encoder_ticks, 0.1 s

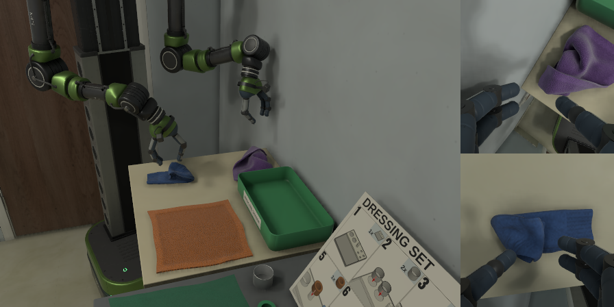R joints -34 -15 107 26 -52 141, 366 21 897, 8 9 -99, -43 -89 -11, 47, tips 0 -33 145, 12 31 146, -12 31 147. L joints 29 -10 121 30 -107 77, 397 358 991, 16 27 -95, 19 -95 -23, 40, tips 0 29 145, 12 -28 146, -12 -28 146. Torso joints 767. Base. Camera 1399 -403 1564, -73 47 -50, 53 85 2
1661,1880,3263,2340,1458,3648,47,0,-33,145,12,31,146,-12,31,147,2372,1933,3425,2388,829,2929,40,0,29,145,12,-28,146,-12,-28,146,767,0,0,2048

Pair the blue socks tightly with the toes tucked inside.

1560,2077,3094,2154,1226,3772,47,0,-33,145,12,32,146,-12,32,147,2373,1933,3425,2389,829,2928,41,0,30,145,12,-27,146,-12,-28,146,767,0,0,2048
